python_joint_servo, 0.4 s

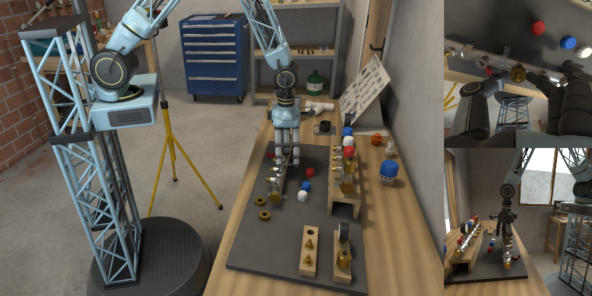R joints 9 41 -7 115 11 24 77, 627 -143 116, 0 0 -100, -19 -98 0, 31, tips 0 -28 176, 30 95 176, 0 26 178, -30 103 173. Torso joints 584. Base. Camera 303 -1137 733, 8 86 -51, 99 -13 -7
arm.servo_j([0.153, 0.709, -0.116, 2.015, 0.193, 0.426, 1.342])
arm.gripper.move(0.031)
arm.move_thumb(0.000, -0.028, 0.176)
arm.move_index(0.030, 0.095, 0.176)
arm.move_middle(0.000, 0.026, 0.178)
arm.move_ring(-0.030, 0.103, 0.173)
torso.move(0.584)
base.move(0.000, 0.000, 0.000)

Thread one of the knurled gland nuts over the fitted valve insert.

arm.servo_j([-0.035, 0.737, -0.342, 2.014, 0.514, 0.475, 1.967])
arm.gripper.move(0.016)
arm.move_thumb(0.000, -0.020, 0.173)
arm.move_middle(0.000, 0.014, 0.174)
arm.move_ring(-0.030, 0.109, 0.170)
